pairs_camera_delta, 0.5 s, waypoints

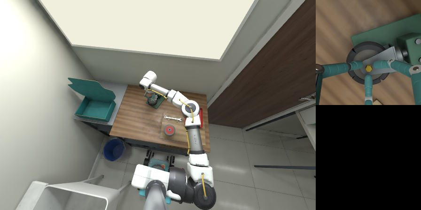R -56 -57 1021, 0 49 87, 99 -11 6, 23, tips 0 -19 199, 15 9 199, -15 9 199. Camera 968, 0 -49 -87

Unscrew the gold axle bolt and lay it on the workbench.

position x=+0 y=+1 z=+1 rotation rx=+0.0 ry=+0.0 rz=-0.1 grip=-9 thumb thumb_x=+0 thumb_y=+5 thumb_z=+0 index index_x=-4 index_y=-2 index_z=+0 middle middle_x=+3 middle_y=-2 middle_z=+0
